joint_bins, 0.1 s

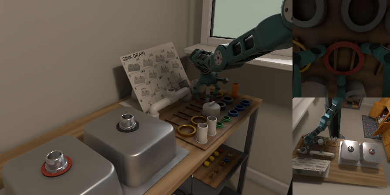R joints 75 52 31 -40 -80 -90, 160 -552 24, 0 0 -100, 93 36 0, 76, tips 0 -42 152, 43 25 152, -42 24 152. Torso joints 612. Base. Camera 431 532 553, 3 -90 -43, -100 -2 -4

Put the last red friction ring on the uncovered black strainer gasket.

128 124 146 129 118 119 106 128 128 128 128 128 128 128 128 128 128 128 128 128
